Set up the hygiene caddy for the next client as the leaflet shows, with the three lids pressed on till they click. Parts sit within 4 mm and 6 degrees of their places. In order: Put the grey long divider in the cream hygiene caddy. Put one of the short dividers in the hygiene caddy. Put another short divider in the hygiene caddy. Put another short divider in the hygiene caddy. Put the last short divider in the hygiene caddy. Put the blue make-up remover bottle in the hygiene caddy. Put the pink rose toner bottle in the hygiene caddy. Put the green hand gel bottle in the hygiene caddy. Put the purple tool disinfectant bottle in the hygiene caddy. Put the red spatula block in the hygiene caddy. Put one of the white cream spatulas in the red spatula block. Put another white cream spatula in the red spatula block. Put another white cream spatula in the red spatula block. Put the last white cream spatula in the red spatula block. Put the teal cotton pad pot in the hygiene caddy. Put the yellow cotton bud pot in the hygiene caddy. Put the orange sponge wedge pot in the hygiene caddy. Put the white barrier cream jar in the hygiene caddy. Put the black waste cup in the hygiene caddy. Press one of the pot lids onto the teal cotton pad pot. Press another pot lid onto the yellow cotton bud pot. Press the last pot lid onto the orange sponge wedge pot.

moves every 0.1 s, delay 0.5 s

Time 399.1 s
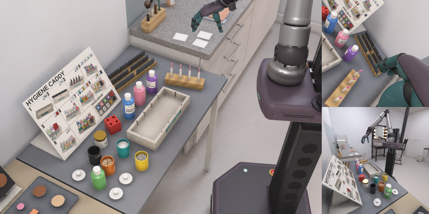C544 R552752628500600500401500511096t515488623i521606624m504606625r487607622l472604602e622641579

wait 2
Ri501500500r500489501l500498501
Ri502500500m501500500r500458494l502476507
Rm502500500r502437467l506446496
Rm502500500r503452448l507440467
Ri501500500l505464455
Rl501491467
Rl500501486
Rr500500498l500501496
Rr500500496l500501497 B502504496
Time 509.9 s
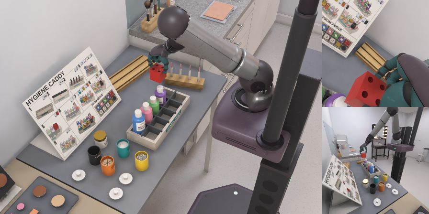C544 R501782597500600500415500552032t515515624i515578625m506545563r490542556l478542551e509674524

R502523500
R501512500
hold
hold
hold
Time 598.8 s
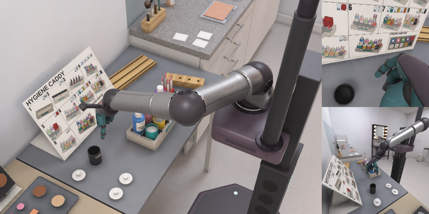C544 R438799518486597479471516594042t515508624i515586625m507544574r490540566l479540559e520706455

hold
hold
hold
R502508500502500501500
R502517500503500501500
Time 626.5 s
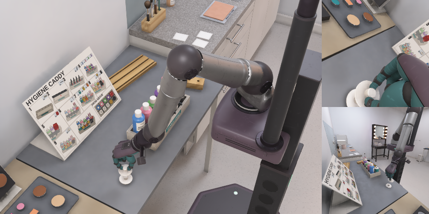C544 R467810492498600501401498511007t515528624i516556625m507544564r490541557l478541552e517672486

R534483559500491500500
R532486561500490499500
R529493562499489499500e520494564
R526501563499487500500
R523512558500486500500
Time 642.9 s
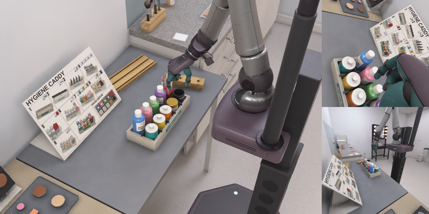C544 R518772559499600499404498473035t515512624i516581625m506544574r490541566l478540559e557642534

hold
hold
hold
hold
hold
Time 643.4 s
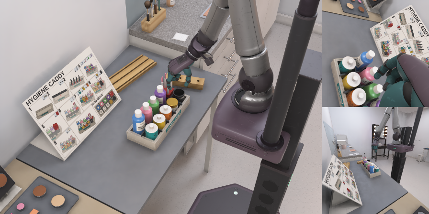C544 R518772559499600499404498473035t515512624i516581625m506544574r490541566l478540559e557642534

hold
hold
hold
hold
hold
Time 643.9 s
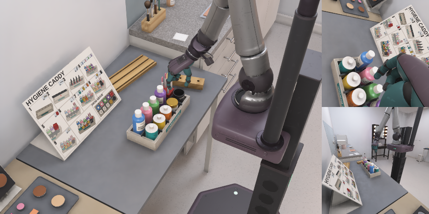C544 R518772559499600499404498473035t515512624i516581625m506544574r490541566l478540559e557642534

done
